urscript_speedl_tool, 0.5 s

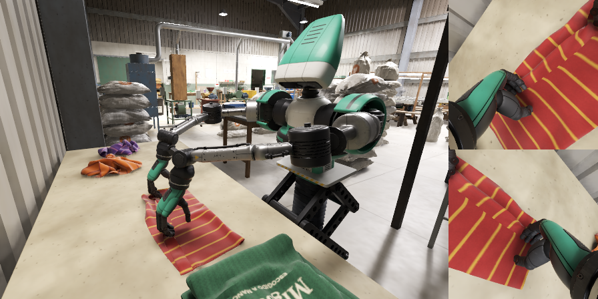R -231 423 801, 32 93 17, -81 36 -45, 41, tips 15 19 125, 21 75 125, 4 74 126, -12 75 122, -28 77 109. L -136 423 592, 34 93 13, 87 -37 33, 41, tips 15 -19 125, 21 -74 125, 4 -75 125, -13 -75 122, -28 -77 109. Base. Camera 1268, 0 29 96, 100 -1 0

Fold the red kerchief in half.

speedl(in_tool([-0.004, 0.007, -0.003, 0.00, 0.00, 0.00]), a=5) # right
rq_move(141) # right
set_thumb([0.000, 0.000, 0.000]) # right
set_index([0.000, 0.000, 0.000]) # right
set_middle([0.000, 0.000, 0.000]) # right
set_ring([0.000, 0.000, 0.000]) # right
set_little([0.000, 0.000, 0.000]) # right
speedl(in_tool([-0.002, -0.007, -0.002, 0.00, 0.00, 0.00]), a=5) # left
rq_move(139) # left
set_thumb([0.000, 0.000, 0.000]) # left
set_index([-0.002, 0.001, 0.000]) # left
set_middle([0.002, 0.001, 0.001]) # left
set_ring([0.000, 0.000, 0.000]) # left
set_little([0.000, 0.000, 0.000]) # left
set_base([0.000, 0.000, 0.000])
